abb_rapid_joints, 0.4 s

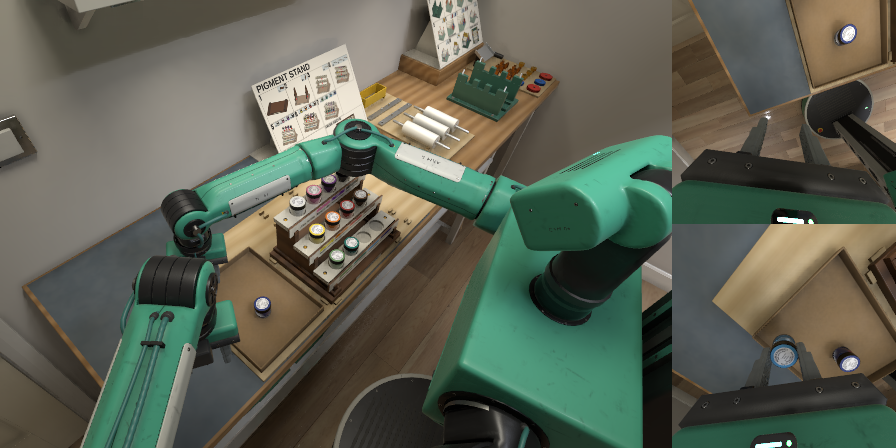R joints 93 1 -96 66 -84 86 -71, 652 90 91, 0 0 -100, -70 -71 0, 37. L joints 110 57 -93 120 106 -97 22, 474 259 219, 0 0 -100, -66 -75 0, 48. Torso joints 542. Camera 217 407 832, 27 -62 -74, -87 -48 8
T_ROB_R: MoveAbsJ [93.5,0.9,-95.7,65.6,-84.5,86.1,-70.9], vmax, fine, tool0;
T_ROB_R: g_MoveTo 36.7;
T_ROB_L: MoveAbsJ [110.0,57.4,-92.7,120.1,106.5,-96.9,22.2], vmax, fine, tool0;
T_ROB_L: g_MoveTo 47.9;
Set_torso [541.6];

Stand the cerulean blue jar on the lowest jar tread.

T_ROB_R: MoveAbsJ [100.3,8.2,-92.7,76.7,-79.9,91.0,-67.3], vmax, fine, tool0;
T_ROB_R: g_MoveTo 27.0;
T_ROB_L: MoveAbsJ [109.9,57.4,-92.8,120.2,106.4,-96.8,22.2], vmax, fine, tool0;
Set_torso [542.6];
